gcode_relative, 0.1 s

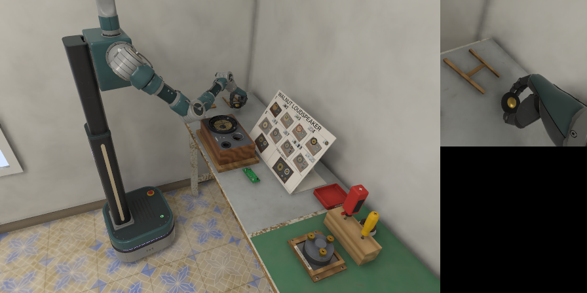R 671 -49 56, 0 0 -100, 100 3 0, 47, tips 15 16 124, 24 78 125, 6 78 125, -10 41 57, -21 40 52. Base. Camera -160 -1270 898, 40 68 -62, 87 -49 3

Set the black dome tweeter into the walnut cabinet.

G91 G1 X-4.9 Y-7.1 Z20.5 A0.0 B0.0 C0.0 S32.6
